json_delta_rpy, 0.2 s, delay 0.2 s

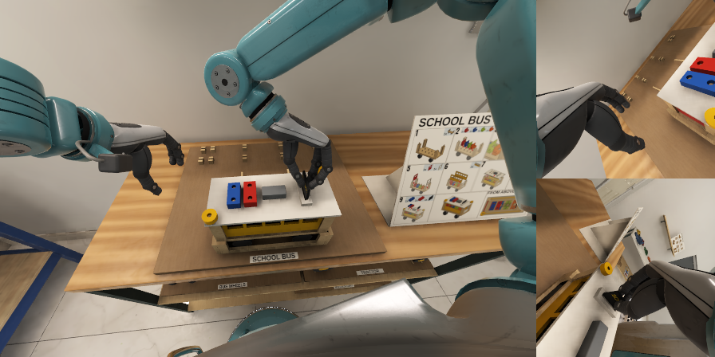R 346 -161 209, -41 -1 -91, -25 -96 12, 2, tips 16 36 124, 24 52 126, 6 54 125. L 440 109 214, 0 1 -100, -91 41 0, 63, tips 15 -7 124, 24 -86 125, 7 -86 125. Base. Head -16 50. Camera 150 -22 486, 62 -18 -77, -28 -96 0

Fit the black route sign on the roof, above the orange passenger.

{"right": {"position": {"x": -2.3, "y": 0.5, "z": -4.3}, "rotation": {"roll": -0.7, "pitch": -1.4, "yaw": 0.0}, "grip": 0.00}}
